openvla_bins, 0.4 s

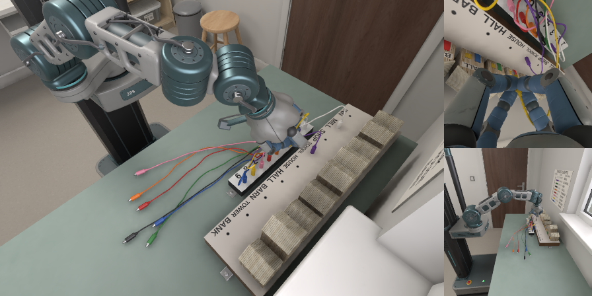R 157 -23 605, 53 34 78, 60 -79 -6, 7, tips 0 -10 154, 9 0 153, 0 15 157, -14 0 156. Camera 1404, -5 -60 -80

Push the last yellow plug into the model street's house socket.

159 149 169 135 140 126 0 128 128 128 128 128 128 128 128 128 128 128 128
